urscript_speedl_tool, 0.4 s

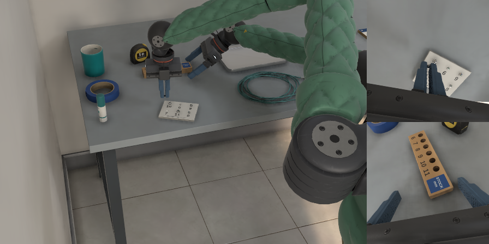R 18 895 1525, -76 65 -5, -6 1 100, 110. L -68 868 1310, 1 100 0, 100 -1 9, 6. Camera 918, 0 60 80, 100 1 0

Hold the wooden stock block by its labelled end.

speedl(in_tool([-0.004, 0.004, 0.007, 0.00, 0.02, -0.01]), a=5) # right
rq_move(138) # right
speedl(in_tool([0.240, -0.031, -0.003, 0.00, 0.00, 0.00]), a=5) # left
rq_move(240) # left
